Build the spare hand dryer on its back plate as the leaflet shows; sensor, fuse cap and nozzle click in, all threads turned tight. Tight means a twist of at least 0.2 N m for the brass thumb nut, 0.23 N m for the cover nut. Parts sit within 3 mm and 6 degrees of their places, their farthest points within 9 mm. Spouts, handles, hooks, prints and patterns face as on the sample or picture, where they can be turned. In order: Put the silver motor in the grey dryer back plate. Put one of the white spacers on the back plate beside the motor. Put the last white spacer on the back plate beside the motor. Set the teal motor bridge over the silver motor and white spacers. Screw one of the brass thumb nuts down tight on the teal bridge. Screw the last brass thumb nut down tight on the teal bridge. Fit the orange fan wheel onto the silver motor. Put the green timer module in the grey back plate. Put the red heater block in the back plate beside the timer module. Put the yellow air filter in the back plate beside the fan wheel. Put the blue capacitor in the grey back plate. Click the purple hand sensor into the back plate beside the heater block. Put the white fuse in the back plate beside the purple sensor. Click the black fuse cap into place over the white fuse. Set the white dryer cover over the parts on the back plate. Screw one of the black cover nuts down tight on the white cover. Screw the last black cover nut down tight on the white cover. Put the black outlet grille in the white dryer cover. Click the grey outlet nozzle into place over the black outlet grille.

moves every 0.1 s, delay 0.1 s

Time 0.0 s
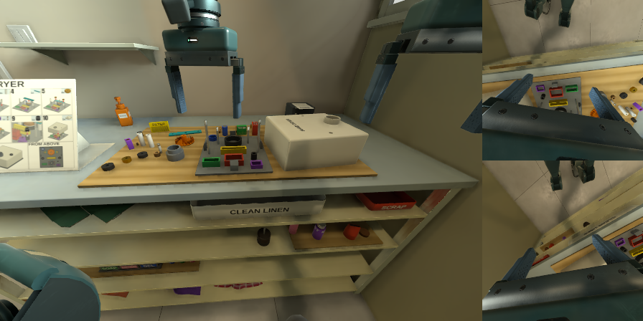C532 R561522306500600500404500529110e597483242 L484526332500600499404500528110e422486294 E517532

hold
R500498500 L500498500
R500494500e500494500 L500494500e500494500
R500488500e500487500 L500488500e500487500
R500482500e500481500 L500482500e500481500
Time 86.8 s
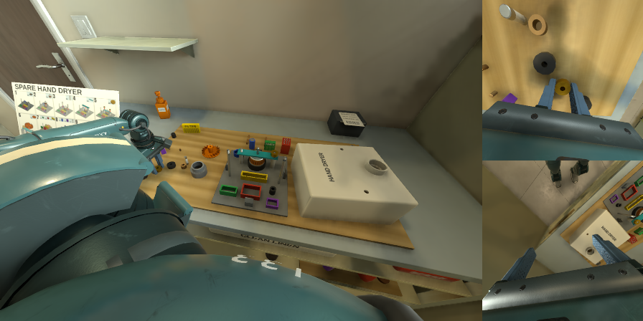C543 R588518275500600500425500566110e594480202 L417620362499600500465499406027e388550295 E542543

L515472502500487499500e501499504
L525471503500483500500e504497513
L535475504500481500500e506498518
L540481504500481500500e508497522
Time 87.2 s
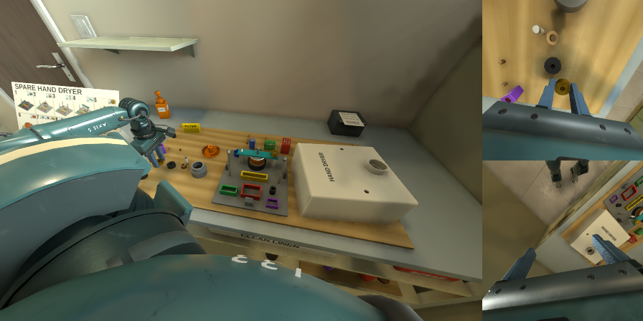C543 R588518275500600500425500566110e594479202 L425608363500600500485500401027e389550299 E542543

L542486505500481500500e511496527
L543489505500480500500
L543491505500480499500
L543492504500481499500
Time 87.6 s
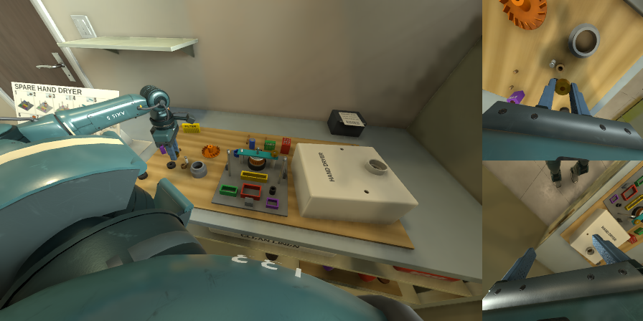C543 R588518275500600500425500566110e594480202 L440603365499600500510500401027e393548308 E542543

L543493504500481499500
L544494505500481499500
L544493505500480500500
L544493505500480500500
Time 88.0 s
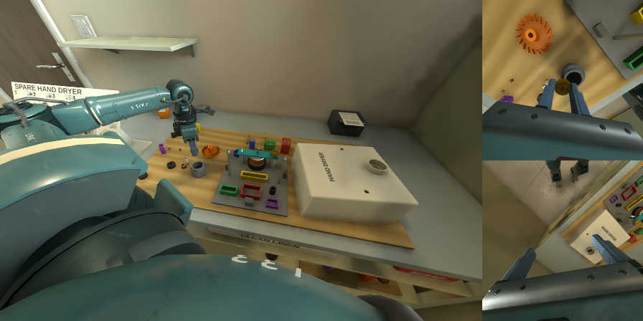C543 R588518275500600500425500566110e594480202 L461599367500600499541499409027e403543324 E542543

L543493504500481499500
L543493505501481499500
L543493505500481500500
L543494505500481500500e534487523
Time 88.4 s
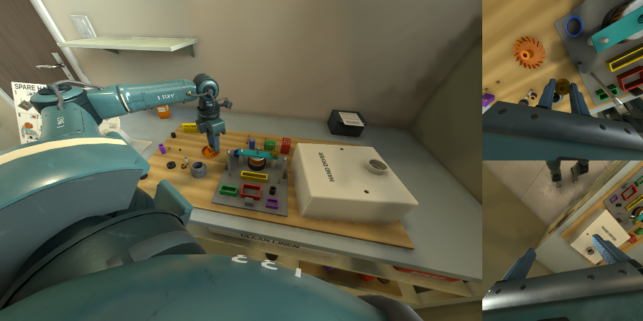C543 R588518275500600500425500566110e594480202 L479596369500600500565500424027e416539335 E542543

L541495504500482499500
L537495504501483499500
L528498502500487499500
L520501502500491500500
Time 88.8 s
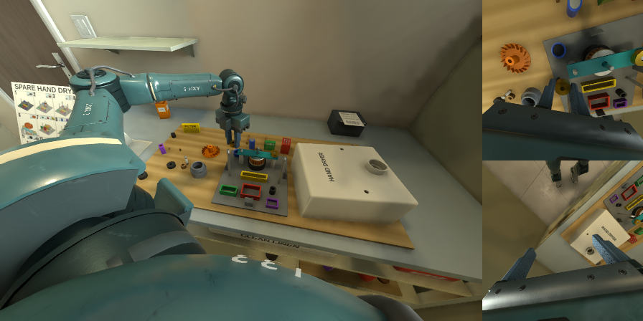C543 R588518275500600500425500566110e594480202 L496594371500600500582500443027e428535342 E542543

L511504501500495500500
L504506501
hold
L500501500
